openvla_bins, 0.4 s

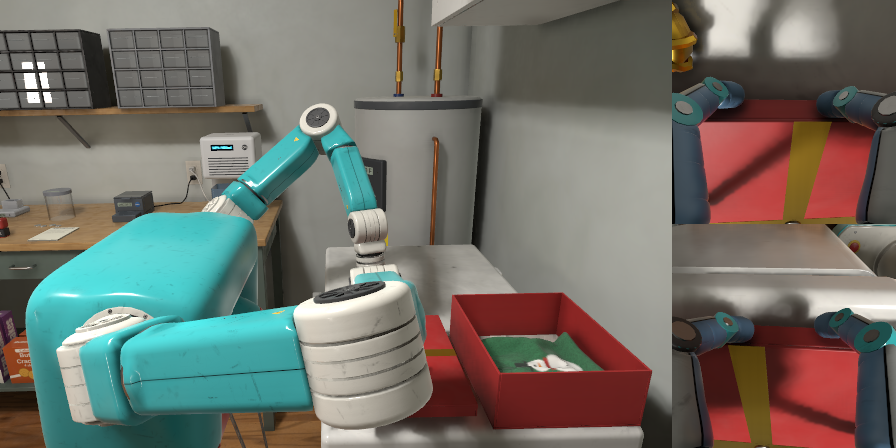R 78 286 724, 10 90 42, -71 -23 66, 120, tips 0 -35 120, 37 0 124, 0 98 106, -100 0 105. L 85 214 958, 9 98 16, 68 -18 71, 122, tips 0 37 119, 44 0 123, 0 -98 106, -98 0 106. Base. Camera 529, -2 -96 -29

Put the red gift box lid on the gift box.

131 86 114 128 128 128 237 128 128 128 128 128 128 128 128 128 128 128 128 131 86 115 128 128 128 242 128 128 128 128 128 128 128 128 128 128 128 128 128 128 128
